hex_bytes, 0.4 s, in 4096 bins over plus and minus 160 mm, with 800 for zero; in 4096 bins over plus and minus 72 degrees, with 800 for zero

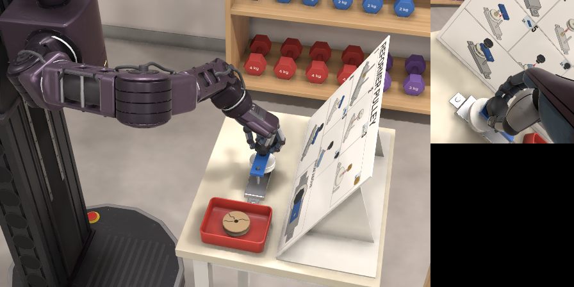R 74 983 1061, 0 100 0, 98 0 -19, 28, tips 12 19 104, 21 59 105, 5 60 105, -8 36 47, -18 35 42. Base. Camera 1063, -2 68 74, 100 3 0

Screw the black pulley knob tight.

8018058017FA800D0BD64800800800800800800800800800800800800800800800800800800
